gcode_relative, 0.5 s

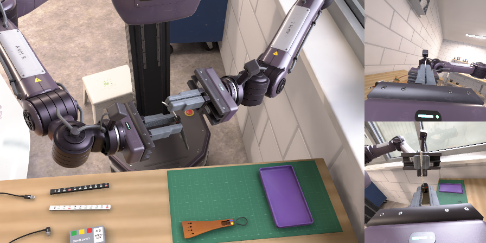R 603 -97 268, -20 94 -26, 98 17 -13, 17. L 613 -99 342, 25 -93 28, -96 -19 22, 2. Camera 1047 -225 836, -60 20 -77, 29 96 3

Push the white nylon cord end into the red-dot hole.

T1 G91 G1 X0.0 Y0.0 Z0.0 A0.0 B0.0 C0.0 S0.0
T2 G91 G1 X4.2 Y3.4 Z-2.2 A-4.1 B10.2 C4.3 S0.0
